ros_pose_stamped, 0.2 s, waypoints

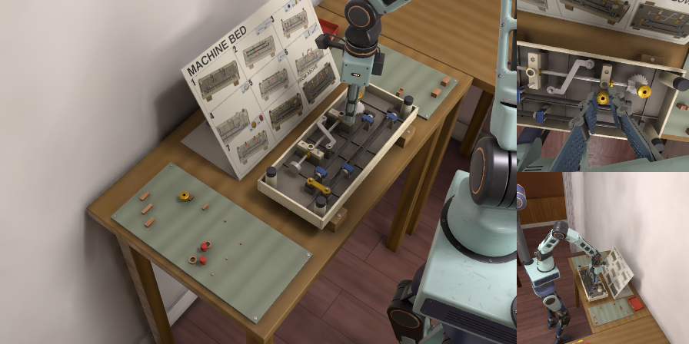R 347 -269 104, 0 0 -100, 18 -98 0, 20. Base. Camera 160 663 1093, 25 -56 -79, -92 -40 -1
pose: {position: {x: 0.3474, y: -0.2689, z: 0.1041}, orientation: {x: 0.996, y: 0.089, z: -0.001, w: 0.001}}
gripper: {position: 0.0204}
base: {forward: 0.0000, left: 0.0000, turn_left: 0.000}

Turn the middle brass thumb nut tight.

pose: {position: {x: 0.3470, y: -0.2691, z: 0.1061}, orientation: {x: 0.996, y: 0.085, z: -0.001, w: 0.001}}
gripper: {position: 0.0003}
base: {forward: -0.0002, left: -0.0002, turn_left: 0.000}
